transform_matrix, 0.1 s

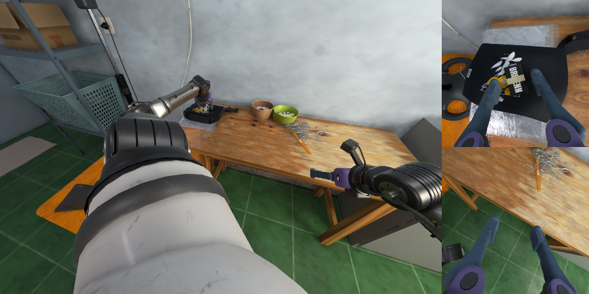R 501 176 122, 31 59 -74, 88 -47 0, 60. L 353 840 75, 26 52 -81, 89 -45 0, 58. Camera 77 74 504, 32 65 -69, 90 -45 0
right matrix: 0.348 0.884 0.313 0.501 0.657 -0.468 0.591 0.176 0.669 0.000 -0.743 0.122; gripper: 0.060
left matrix: 0.368 0.891 0.265 0.353 0.721 -0.453 0.524 0.840 0.588 -0.002 -0.809 0.075; gripper: 0.058

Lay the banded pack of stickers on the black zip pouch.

right matrix: 0.347 0.884 0.313 0.501 0.657 -0.468 0.591 0.176 0.669 0.000 -0.743 0.123
left matrix: 0.377 0.885 0.273 0.346 0.715 -0.465 0.521 0.824 0.588 -0.002 -0.809 0.101
